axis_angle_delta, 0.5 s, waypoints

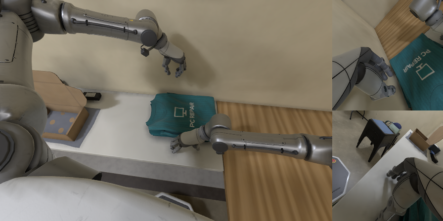R 408 30 22, -1 2 -100, -34 94 2, 104, tips 9 -10 133, 25 109 136, 7 112 135, -11 113 131. L 640 183 272, 14 9 -99, -24 97 5, 21, tips 15 -32 134, 25 -69 135, 7 -69 135, -11 -70 131. Base. Head 20 53. Camera 126 27 695, 56 21 -80, 35 -94 0

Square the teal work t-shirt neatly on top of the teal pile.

right position: 1.7 3.3 -0.8; rotation: -0.30 -0.18 0.94 2.5; thumb: 0.0 0.0 0.0; index: 0.0 0.3 -0.1; middle: 0.0 0.0 0.0; ring: 0.0 0.0 0.0
left position: 0.0 0.0 0.0; rotation: 0.03 0.87 0.48 0.3; gripper: 2.1; thumb: 0.0 0.0 0.0; index: 0.0 0.0 0.1; middle: 0.0 -0.1 0.0
base: 0.0 0.0 0.0
head: 0.1 0.0
